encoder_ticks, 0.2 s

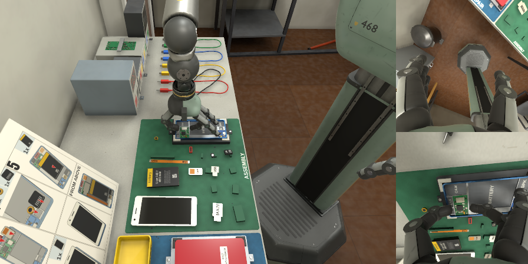R joints 97 49 -119 109 -66 -3 1, 470 -271 25, -1 1 -100, -84 54 1, 30, tips 0 -26 129, 23 96 134, 0 21 131, -23 97 134. L joints 140 49 -120 139 -73 27 -94, 367 222 255, 0 0 -100, 0 -100 0, 126, tips 0 76 145, 23 -74 147, 0 -74 147, -23 -74 147. Torso joints 748. Base. Camera 744 167 625, -38 -52 -76, -82 56 3
3147,2606,692,3291,1301,2012,2059,30,0,-26,129,23,96,134,0,21,131,-23,97,134,3636,2610,679,3634,1220,2353,976,126,0,76,145,23,-74,147,0,-74,147,-23,-74,147,748,0,0,2048

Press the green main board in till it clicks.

3147,2606,692,3291,1301,2011,2060,29,0,-24,129,23,101,131,0,22,131,-23,101,131,3636,2610,679,3634,1220,2353,976,126,0,76,145,23,-74,147,0,-74,147,-23,-74,147,748,0,0,2048
